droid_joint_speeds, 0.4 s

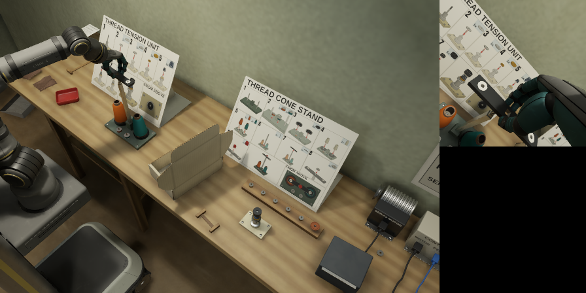R joints 60 -16 43 98 21 58 -18, 457 -24 290, -1 0 -100, 100 -3 -1, 17, tips 13 25 104, 19 55 105, 5 54 105. Torso joints 469. Base. Camera -97 -901 1108, 49 39 -78, 62 -78 0

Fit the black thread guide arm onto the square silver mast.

[-0.01, 0.02, 0.03, 0.03, -0.01, -0.05, 0.02, 0.97, 0.000, 0.000, 0.000, 0.000, 0.000, 0.000, 0.000, 0.000, 0.000, 0.000, 0.000, 0.000, 0.000]
